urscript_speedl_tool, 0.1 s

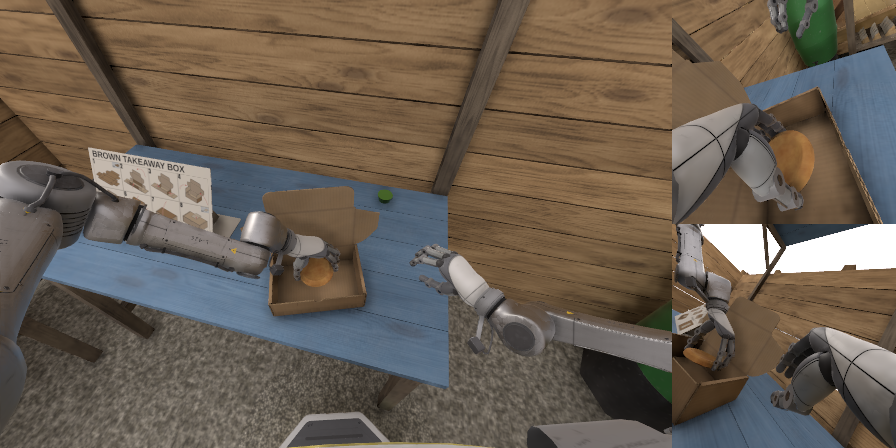R 206 589 349, -46 71 54, -37 -70 61, 29, tips 15 28 134, 25 73 136, 6 74 136, -11 74 131. L -57 688 402, 3 100 -7, -92 0 -39, 94, tips 10 2 134, 25 -106 136, 7 -109 135, -11 -106 131. Base. Camera 764, 0 76 64, 100 0 0

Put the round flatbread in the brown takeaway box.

speedl(in_tool([0.000, 0.000, 0.000, 0.00, 0.00, 0.00]), a=5) # right
rq_move(184) # right
set_thumb([0.000, 0.000, 0.000]) # right
set_index([0.000, 0.000, 0.000]) # right
set_middle([0.000, 0.000, 0.000]) # right
set_ring([0.000, 0.000, 0.000]) # right
speedl(in_tool([-0.017, 0.002, 0.117, 0.00, -0.02, 0.11]), a=5) # left
rq_move(61) # left
set_thumb([0.000, 0.000, 0.000]) # left
set_index([0.000, 0.000, 0.000]) # left
set_middle([0.000, 0.000, 0.000]) # left
set_ring([0.000, 0.000, 0.000]) # left
set_base([0.000, 0.000, 0.00])
